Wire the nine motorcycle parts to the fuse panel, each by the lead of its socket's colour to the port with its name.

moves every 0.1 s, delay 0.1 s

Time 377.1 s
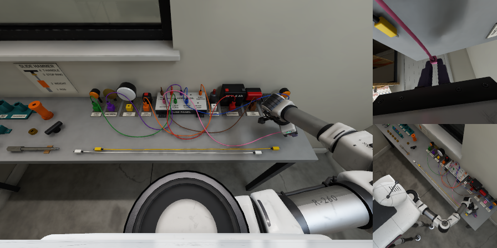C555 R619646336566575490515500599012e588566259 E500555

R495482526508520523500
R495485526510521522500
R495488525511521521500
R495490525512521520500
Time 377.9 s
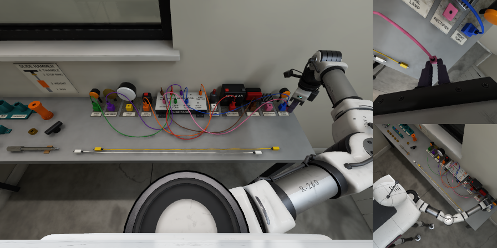C555 R615633358502600498570500571012e585573273 E500555

R495497526519521513500
R495499526520521512500
R494504527522522510500
R495510527521521508500
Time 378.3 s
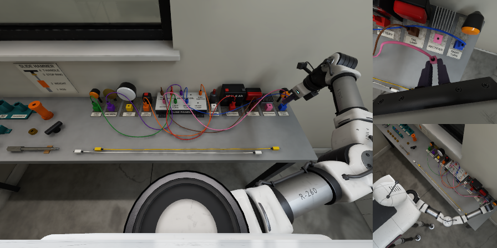C555 R613631369486595527589500546012e586580270 E500555

R495522524517516505500
R496532520512512503500
R497533513507507501500
R498526508504504500500
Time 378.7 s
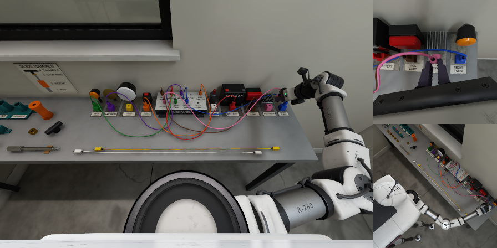C555 R611640380488584553598500522012e586593263 E500555

R499515504
hold
hold
hold
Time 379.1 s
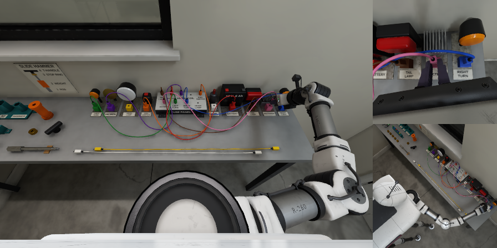C555 R610647382490582557598500518012e585597263 E500555

hold
R499504500
R499509500
R499511499
R500509499
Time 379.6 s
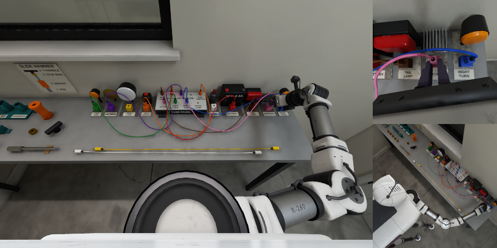C555 R610649382490582556598500518012e585598263 E500555

R500506500
hold
R500503500499500501500
hold
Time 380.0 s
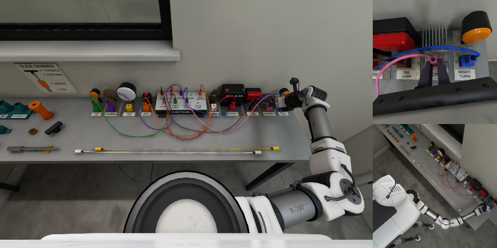C555 R610651382490581557598499518012e585599263 E500555

hold
R499510500
R499517501
R499518501
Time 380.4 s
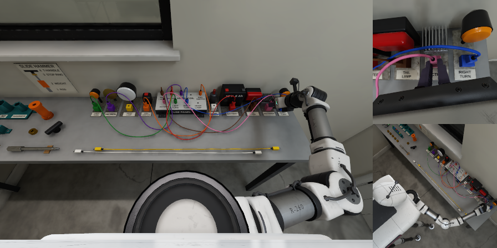C555 R610652382490581557598500518012e585600264 E500555

R499515501
R499511501
R499505500
R499501500
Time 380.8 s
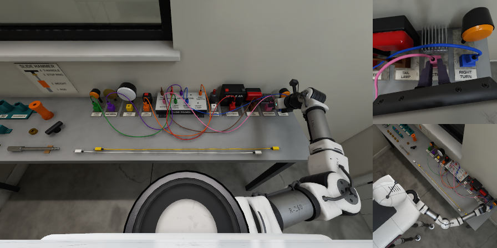C555 R610652382489581558598500518012e584601264 E500555

R499498500
R499497500
hold
hold
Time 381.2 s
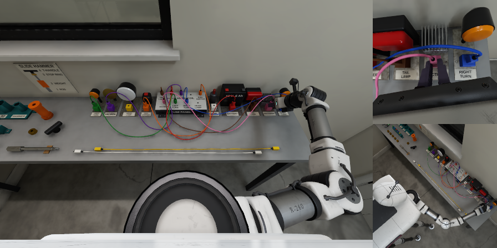C555 R610652382490582556598500518012e584599263 E500555

R500497500500500500511
hold
hold
hold
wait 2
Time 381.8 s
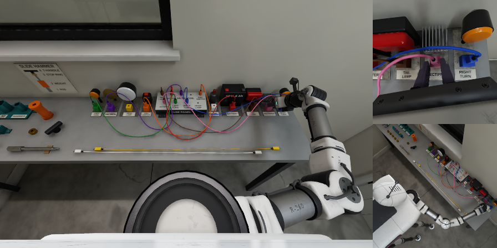C555 R610651382490582556598500518023e585599264 E500555

R500493496
R501478489
R503464481499499500500
R503458474497497500500
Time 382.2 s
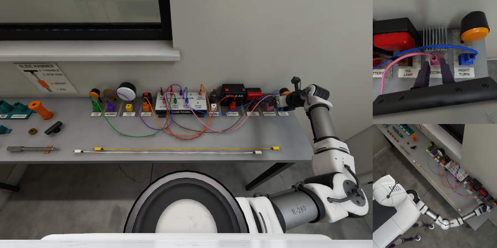C555 R610647380490582556598500518023e586597261 E500555

R501462468491492498500
R498474463483485495500
R495486461478480493500
R494496463476479491500
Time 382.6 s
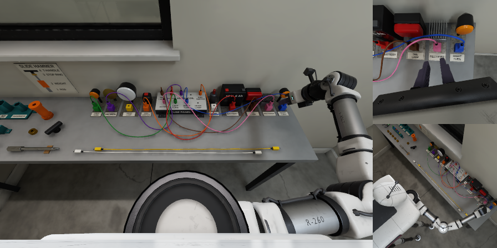C555 R611632367487589544596499529023e589586255 E500555

R494501466476479489500
R494502467477478487500
R493503467478478485500
R493503467480478483500
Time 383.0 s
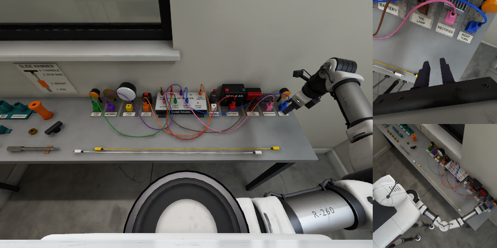C555 R608631352494599509582499558023e589574258 E500555

R493503468481479482500
R493504469483479481500
R491506470485479480500
R490508471487479478500
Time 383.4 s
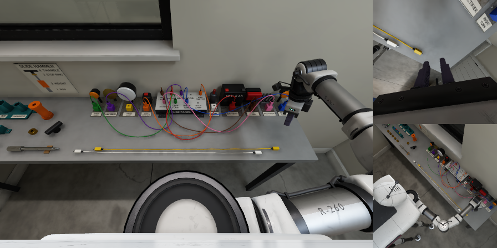C555 R605632338523596484559499581023e588565257 E500555

R488510473488479477500
R486514476490478477500e498490499
R483521482492479478500
R480528488495480480500
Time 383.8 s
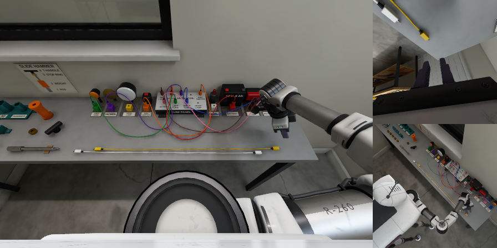C555 R600637326559579482530499595023e587558254 E500555

R479531495497482483500
R481530498498486486500
R486521500499491491500
R494510501500496496500
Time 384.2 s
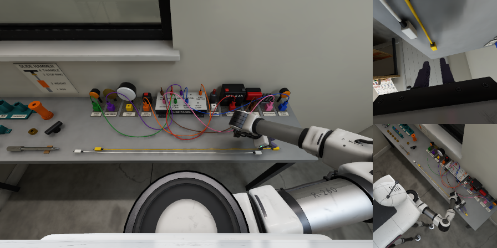C555 R592649323580560497504500600023e587562262 E500555

hold
R500500500
hold
R506502500
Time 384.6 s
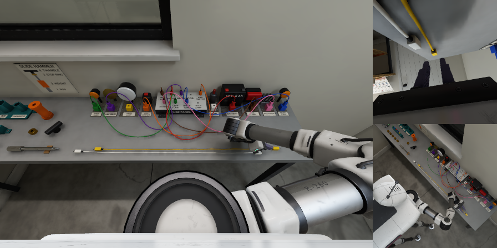C555 R590652323582557500500500600023e587565264 E500555

R518505500
R525508499
R524511499500499500500
R518513500
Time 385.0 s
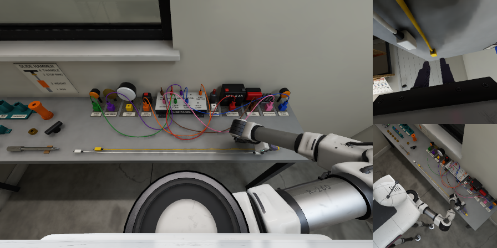C555 R598654322582557500500500600023e587565262 E500555

R511513500
R506510500500500500476
R502505500
hold
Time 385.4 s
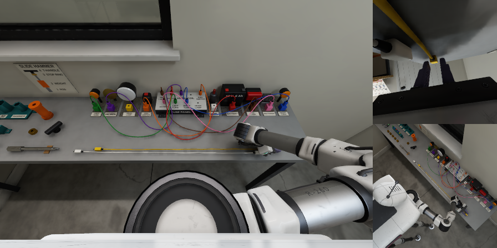C555 R602659323582557500500500600023e588567261 E500555

hold
hold
hold
R498492502500501503500
R494479505500503507500
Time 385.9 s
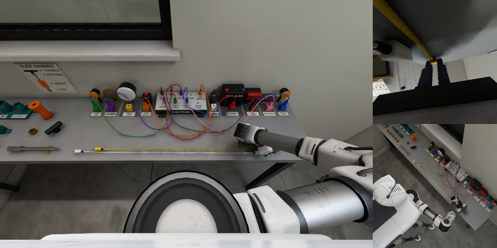C555 R602659323582558500500500600012e588567261 E500555

R489466508500504511500
R486458510501505514500
R480455515502507517500
R470457521502509521500
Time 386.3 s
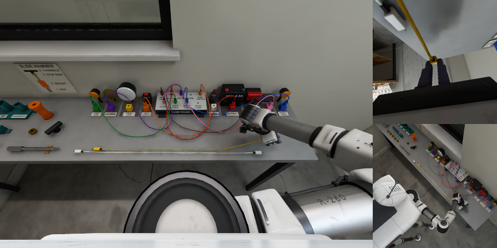C555 R597644326570571496506500600012e587559257 E500555

R460465528503511524500
R452476534504512526500
R447487537506513526500
R444494538507514526500
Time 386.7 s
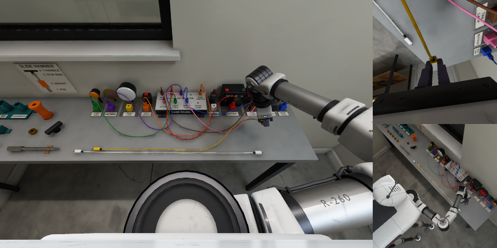C555 R579630339540591491523500597012e586556260 E500555

R443496539509514526500
R443497540510513525500
R443497540511513524500
R443497540512513523500
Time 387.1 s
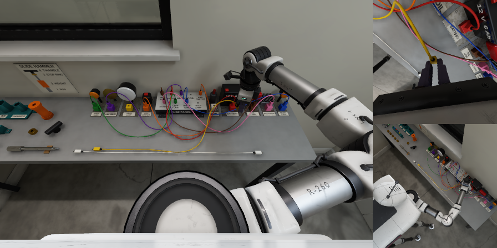C555 R555628356503600499542500591012e585565270 E500555

R443497540514514523500
R443498539515514522500
R446504538515513521500
R451514535515512518500
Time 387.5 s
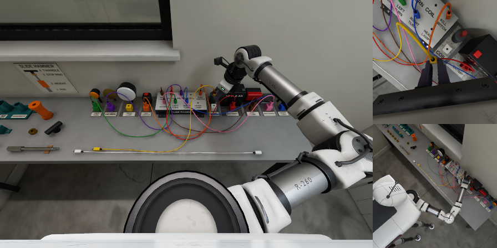C555 R530627372472594520559500580012e584577277 E500555

R462524528513509513500
R476533518509506508500
R487535511505504505500
R493531507503503503500
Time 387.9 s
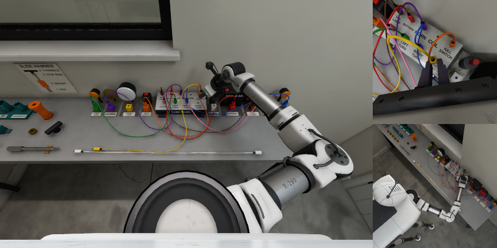C555 R516638383460583538569500573012e581591279 E500555

R496521503
hold
hold
R500500500
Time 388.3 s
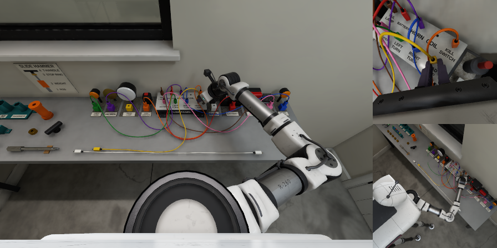C555 R515645384459582540570500571012e580597279 E500555

hold
R500502501
R500506501
R500509501
R500509501
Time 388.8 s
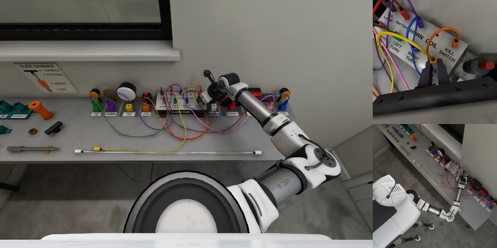C555 R514646384459582540570500571012e580597280 E500555

R500507500
R500506499
R500506499
R500505500
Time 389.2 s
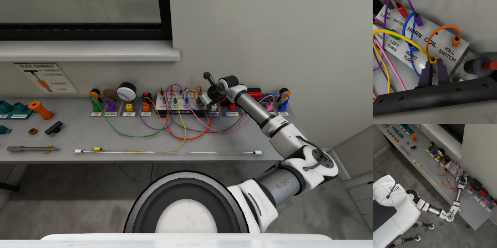C555 R514649384459582540570500571012e580599280 E500555

hold
hold
R500508501
R499513502
R499514502
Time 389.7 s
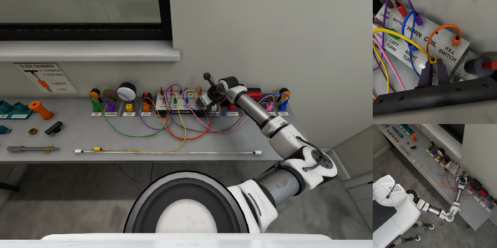C555 R514650385459582540570500571012e579600280 E500555

hold
R499507501
R500503501
R500501501
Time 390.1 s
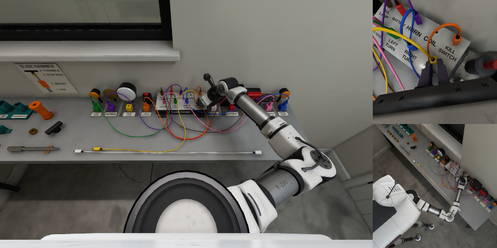C555 R514650385458582540570500571012e579600279 E500555

R500499501
hold
hold
R500499501501500500511
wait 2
